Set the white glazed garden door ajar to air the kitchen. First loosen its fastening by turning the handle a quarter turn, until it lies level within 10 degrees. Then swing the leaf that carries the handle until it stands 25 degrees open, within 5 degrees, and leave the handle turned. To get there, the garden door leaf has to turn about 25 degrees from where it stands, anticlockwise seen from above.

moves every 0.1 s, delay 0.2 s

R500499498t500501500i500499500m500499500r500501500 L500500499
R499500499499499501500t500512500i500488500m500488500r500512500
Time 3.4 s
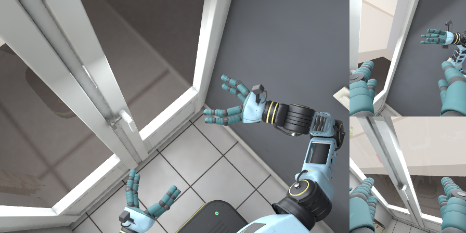C573 R533717330411529536543525587112t519434631i519566631m481566631r481434631e627761316 L487732274541507591587468464112t519566631i519434631m481434631r481566631e468791180

R496501501498497502500
R490505504496493505500t500511500i500489500m500489500r500511500 L501499498
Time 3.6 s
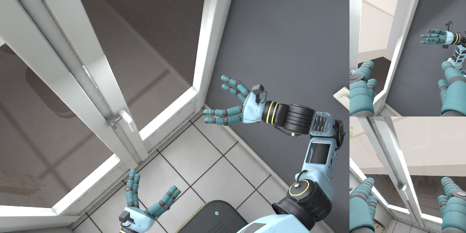C573 R533717330411529536543525587112t519435631i519565631m481565631r481435631e627761316 L487732274541507591587468464112t519566631i519434631m481434631r481566631e468791180

R482508506494488509500t500511499i500490499m500490499r500510499
R474514507490483516500t500511500i500489500m500489500r500511500
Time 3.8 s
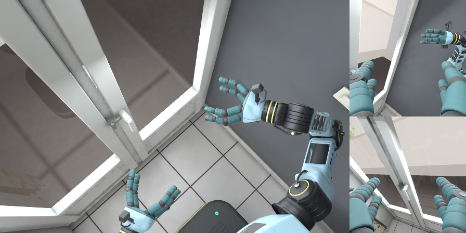C573 R532717331410529534541527587094t519445631i519556632m481556632r481444632e627762316 L487732274541507591587468464112t519566631i519434631m481434631r481566631e468791180

R466519507487479522500t500511500i500489500m500489500r500511500
R462523506484480528500t500512500i500489500m500489500r500511500
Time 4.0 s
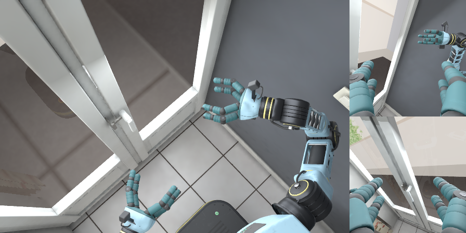C573 R528718332407525526533532589082t519451631i519550631m481550631r481450631e625765315 L487732273541507591587468464112t519566631i519434631m481434631r481566631e468791180

R462525504483482531500t500506500i500489500m500489500r500511500
R463526502480487532500t500505500i500496500m500496500r500504500
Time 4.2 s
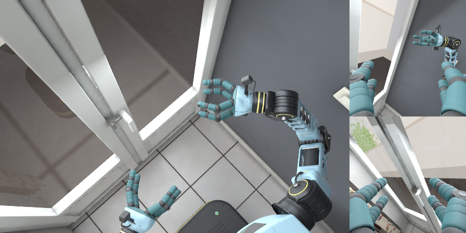C573 R523721333402514512517543589069t519458631i519544631m481544631r481456631e621773312 L487732274541507591587468464112t519566631i519434631m481434631r481566631e468791181

R465527501476492532500t500503500i500495500m500495500r500505500
R467527501472496530500t500505499i500494499m500494499r500506499
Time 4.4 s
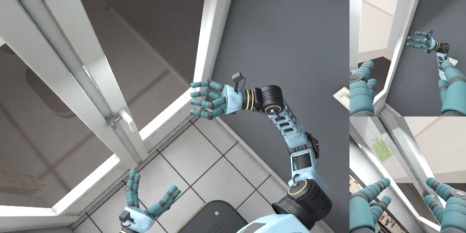C573 R516725334400496501499553585058t519463631i519538631m481538631r481462631e614782307 L487732274541507591587468464112t519566631i519434631m481434631r481566631e468791181

R469527501469498527500t500513498i500481497m500481497r500519497
R471527501466499523500t500505499i500493499m500493499r500507499e458525445
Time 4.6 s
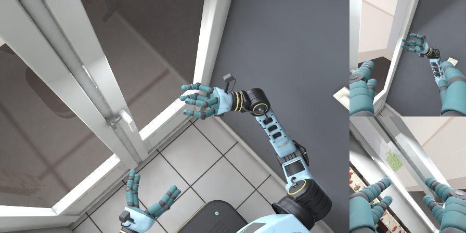C573 R510729334403478498484563576055t519465631i519536631m481536631r481464631e607791299 L487732274541507591587468464112t519566631i519434631m481434631r481566631e468791181

R472528501464499519500t500497500i500503500m500503500r500497500e462518448
R474529501462499516500t500493501e467512452
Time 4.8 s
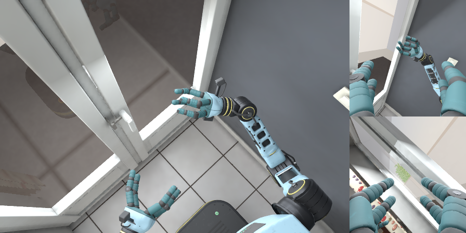C573 R505733335407463502472572564039t519472630i519527630m481527630r481473630e600797290 L487732273541507591587468464112t519566631i519434631m481434631r481566631e468791180

R475529501461498513500i500507501m500507501r500493501e473507457
R477529500460496512500e478503462
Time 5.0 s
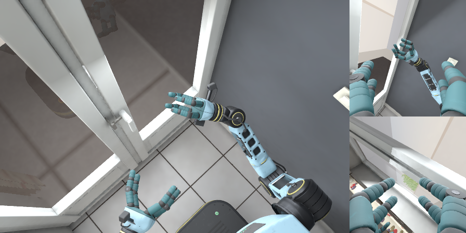C573 R500738336412454510463580547043t519469630i519529630m481529630r481471630e593801281 L487732273541507591587468464112t519566631i519434631m481434631r481566631e468791180

R478530499460495511500
R480530498460494510500
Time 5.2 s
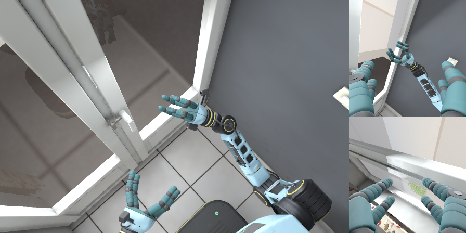C573 R496743336416450520456585528050t519467631i519533631m481533631r481467631e588802273 L487732273541507591587468464112t519566631i519434631m481434631r481566631e468791181

R481530497461493510500
R483529496461493510500
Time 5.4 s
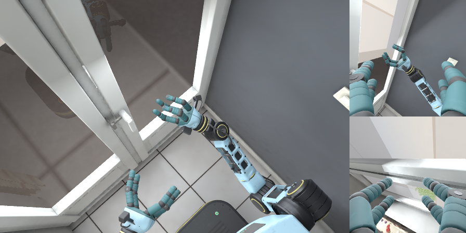C573 R492748336418450529449586506051t519466631i519534631m481534631r481466631e584802267 L487732273541507591587468464112t519566631i519434631m481434631r481566631e468791180

R485529496461493510500
R487528494461494511500
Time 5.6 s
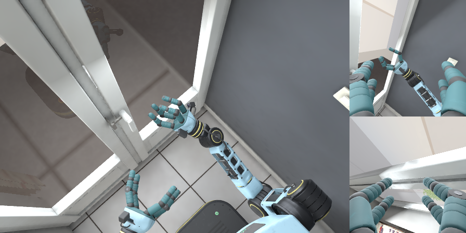C573 R488754336420453538443580479051t519466631i519534631m481534631r481466631e582802261 L487732273541507591587468464112t519566631i519434631m481434631r481566631e468791180

R488528493461494511500
R489527492461496511500
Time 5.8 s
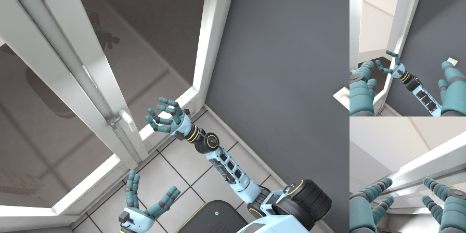C573 R486758336421457544441572465051t519466631i519534631m481534631r481466631e582802260 L487732273541507591587468464112t519566631i519434631m481434631r481566631e468791180

R490528491460498510500
R490530490460502507500e521503532
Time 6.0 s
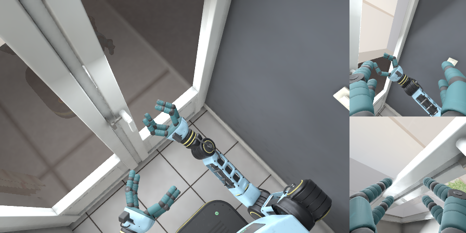C573 R484763335423462550437558448051t519466631i519534631m481534631r481466631e582802258 L487732273541507591587468464112t519566631i519434631m481434631r481566631e468791180

R488535488460505501500e508500523
R485538486461507492500
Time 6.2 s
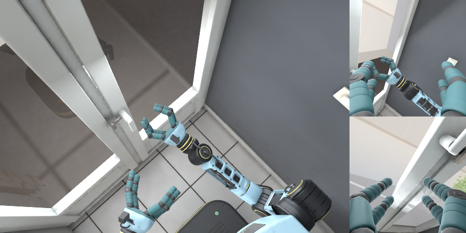C573 R482767334424469558435540436051t519466631i519534631m481534631r481466631e586803261 L487732273541507591587468464112t519566631i519434631m481434631r481566631e468791180

R482538484464508484500
R482536484466507478500
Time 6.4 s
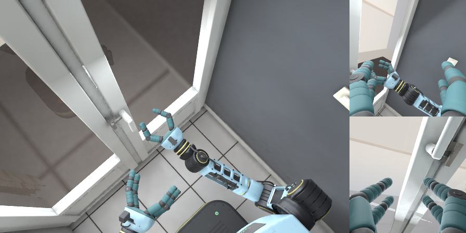C573 R480773332427482566432523430051t519466631i519534631m481534631r481466631e588803265 L487732274541507591587468464112t519566631i519434631m481434631r481566631e468791180

R483531486467506474500
R486525488468504475500e454487508
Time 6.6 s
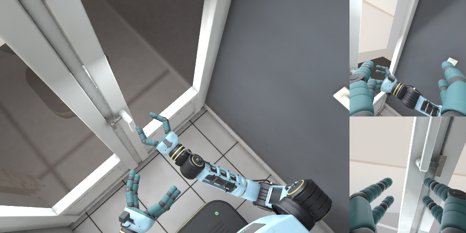C573 R477780330429503571430515430051t519466631i519534631m481534631r481466631e586802267 L487732273541507591587468464112t519566631i519434631m481434631r481566631e468791180

R489519490468504477500e455484517
R494513492471505482500e462482522
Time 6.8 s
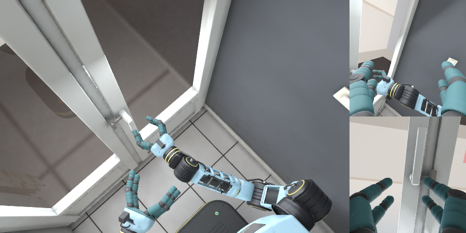C573 R474786328434526570430511430051t519466631i519534631m481534631r481466631e580801268 L487732273541507591587468464112t519566631i519434631m481434631r481566631e468791180

R497507493475506486500e469482523
R500504495481505490500e477485517
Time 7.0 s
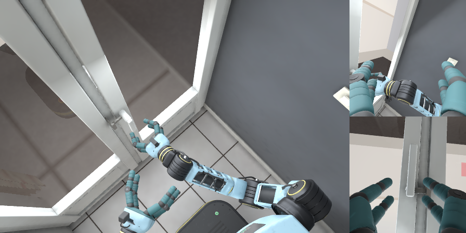C573 R472790326440546565429507430051t519466631i519534631m481534631r481466631e573799270 L487732273541507591587468464112t519566631i519434631m481434631r481566631e468791180

R501502496487504493500
hold
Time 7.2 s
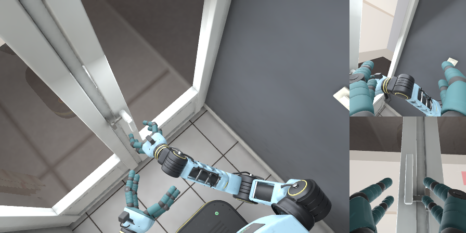C573 R471792325446559560427503431051t519466631i519534631m481534631r481466631e567796274 L487732273541507591587468464112t519566631i519434631m481434631r481566631e468791180

hold
hold
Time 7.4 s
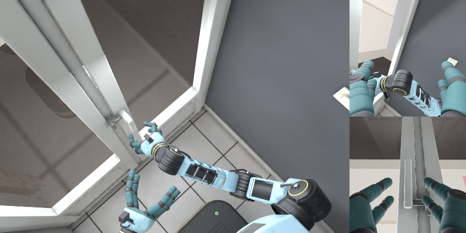C573 R471792324450566556426501433051t519466631i519534631m481534631r481466631e564794276 L487732273541507591587468464112t519566631i519434631m481434631r481566631e468791180

R502499500499500500500
hold
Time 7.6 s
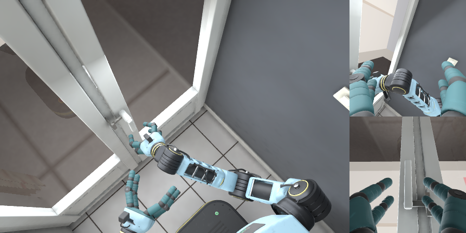C573 R471792324451567556426501433051t519466631i519534631m481534631r481466631e563793276 L487732273541507591587468464112t519566631i519434631m481434631r481566631e468791180

R501500500t500501500i500499500m500499500r500501500
R499503502t500507499i500489498m500489498r500511498
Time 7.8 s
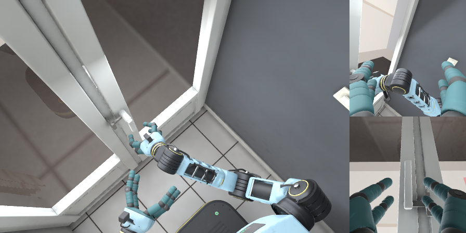C573 R471792324451567555426500433051t519466631i519534631m481534631r481466631e563793276 L487732273541507591587468464112t519566631i519434631m481434631r481566631e468791180

R495509506t500504500i500495500m500495500r500505500
R489517513t500509499i500487498m500487498r500513498
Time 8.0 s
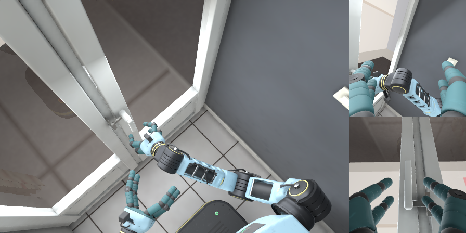C573 R471792324451567555426500433050t519467631i519533631m481534631r481467631e563793276 L487732273541507591587468464112t519566631i519434631m481434631r481566631e468791180

R483525518t500500501i500500501m500500501r500500501
R480529522t500506499i500491498m500491498r500509498
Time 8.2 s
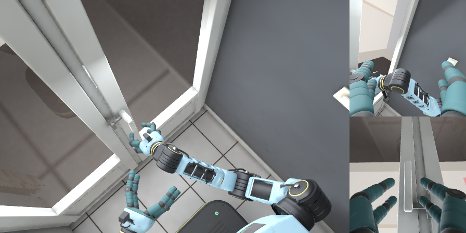C573 R470794325451567555426500433040t519471631i519528631m481528631r481472631e563793276 L487732273541507591587468464112t519566631i519434631m481434631r481566631e468791180

R479531522t500500501i500500501m500500501r500500501
R482527520t500504499i500495499m500495499r500505499
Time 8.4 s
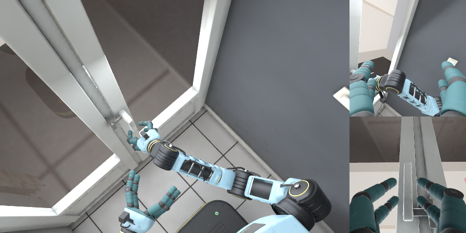C573 R467798329451567555425500433035t519473631i519524630m481525630r481475630e562792277 L487732273541507591587468464112t519566631i519434631m481434631r481566631e468791180

R486522516t500504501i500497501m500497501r500503501
R491515511
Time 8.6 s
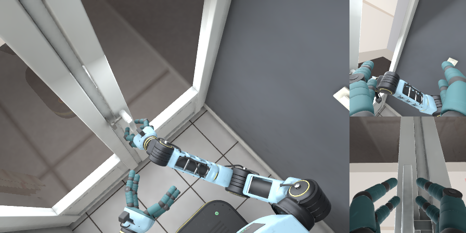C573 R463804333451567555425500433031t519475631i519522630m481522630r481478630e560791279 L487732273541507591587468464112t519566631i519434631m481434631r481566631e468791180

R494509507t500504501i500497501m500497501r500503501
R498504504t500505500i500496501m500496501r500504501
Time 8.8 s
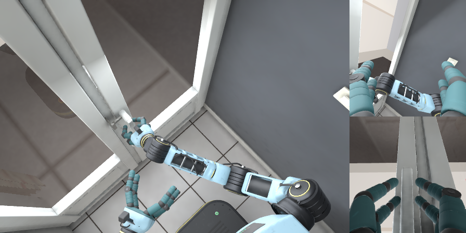C573 R461808335451567555425500433026t519478631i519520630m481520630r481480630e559789280 L487732273541507591587468464112t519566631i519434631m481434631r481566631e468791180

Rt500506500i500496500m500496500r500504500
Rt500503500i500495500m500495500r500505500
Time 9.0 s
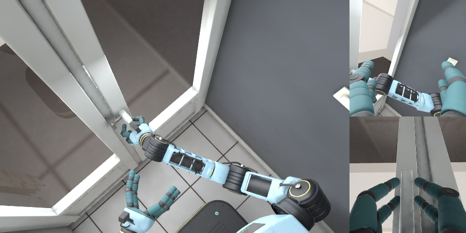C573 R460809336451567555425500433022t519480631i519519631m481519631r481481631e558789281 L487732273541507591587468464112t519566631i519434631m481434631r481566631e468791180

Rt500499500i500495500m500495500r500505500
Ri500499500m500495500r500505500
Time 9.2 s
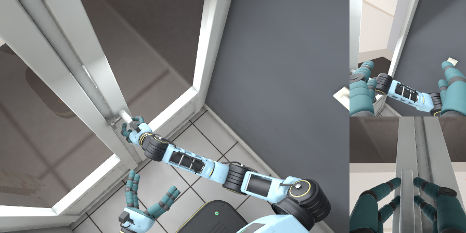C573 R459809337451567555426500433018t519483632i519517631m481516631r481484631e557788281 L487732273541507591587468464112t519566631i519434631m481434631r481566631e468791180

Rt500500499m500495500r500505500
Ri500500499m500495500r500505500
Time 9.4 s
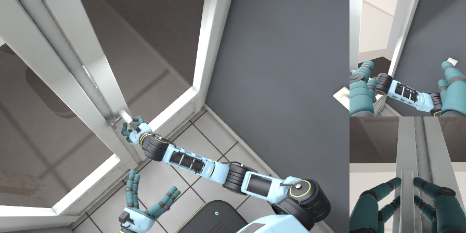C573 R459809337451567555426500433018t519482632i519516632m481513631r481487631e558788281 L487732273541507591587468464112t519566631i519434631m481434631r481566631e468791180

Rm500495500r500505500
R502499500m500495500r500505500
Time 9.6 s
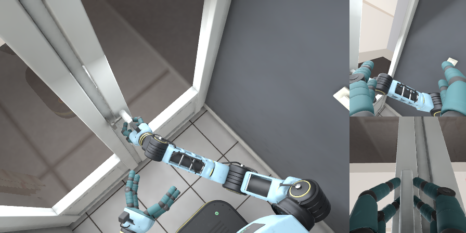C573 R459809337451567555426500433018t519481631i519516632m481511631r481489631e557788281 L487732273541507591587468464112t519566631i519434631m481434631r481566631e468791180

Rt500505499i500491497m500493497r500507497
R502499500t500514494i500477489m500480488r500520488
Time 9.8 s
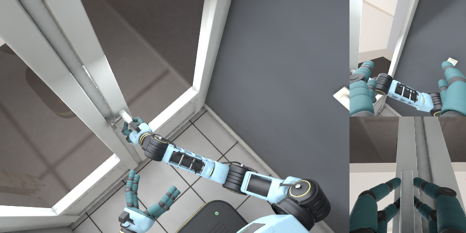C573 R459809337451567555426500433018t519482631i519516631m481508631r481492631e557788281 L487732273541507591587468464112t519566631i519434631m481434631r481566631e468791180

Rt500522489i500466480m500470478r500530478
Rt500523488i500464478m500469476r500531476
Rm500469477r500531477
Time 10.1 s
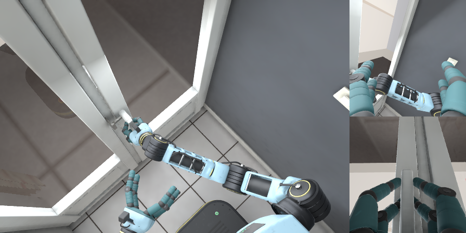C573 R459809337451567555426500433014t519484630i519514631m481505630r481495630e558788281 L487732273541507591587468464112t519566631i519434631m481434631r481566631e468791180

hold
R503498500501500499500
R504498501502500498500
R506498503505500495500
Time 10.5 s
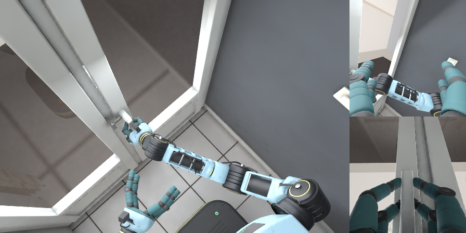C573 R459809337450567555426500433013t519485630i519514630m481505630r481495630e558788281 L487732273541507591587468464112t519566631i519434631m481434631r481566631e468791180

R509498506509500491500
R511497508512500487500
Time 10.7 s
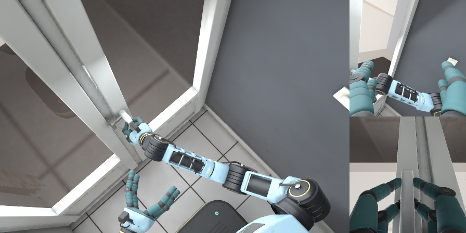C573 R460809337451567556426502433013t519485630i519514631m481505630r481495630e558788282 L487732273541507591587468464112t519566631i519434631m481434631r481566631e468791180

R513496510515500484500
R514495510516500483500
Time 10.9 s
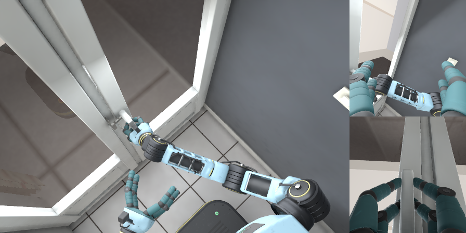C573 R461809338455567559426509433013t519485630i519514631m481505630r481495630e558788282 L487732273541507591587468464112t519566631i519434631m481434631r481566631e468791180

R514493510517500482500
R513492510517501482500
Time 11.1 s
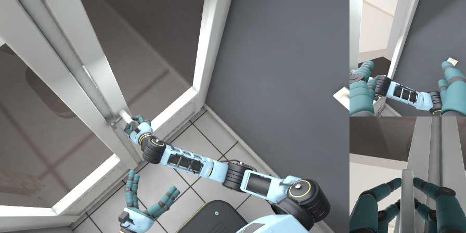C573 R463809340461565565428522434013t519485630i519514631m481505630r481495630e557788283 L487732273541507591587468464112t519566631i519434631m481434631r481566631e468791180

R513491510517501482500
R513489509517501482500
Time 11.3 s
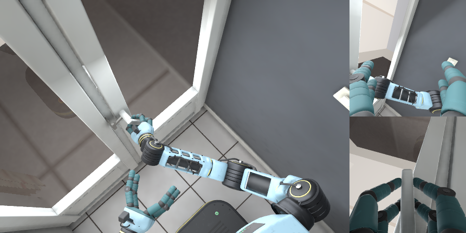C573 R465808342467563571431535437013t519485630i519514631m481505630r481495630e557787284 L487732273541507591587468464112t519566631i519434631m481434631r481566631e468791180

R512488509516500482500
R511488508516500482500
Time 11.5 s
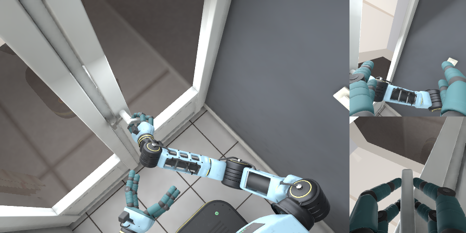C573 R467807344474558577435548442013t519485630i519514631m481505630r481495630e556786285 L487732273541507591587468464112t519566631i519434631m481434631r481566631e468791180

R511487507517500482500
R510486506517500482500
